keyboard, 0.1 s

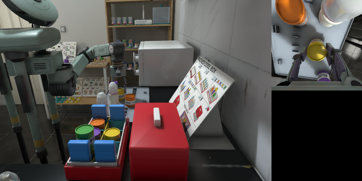R -108 390 1040, 0 100 0, -99 0 -12, 55. Base. Camera 451, -1 35 94, 100 3 0

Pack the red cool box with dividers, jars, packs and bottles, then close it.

> r10 x9
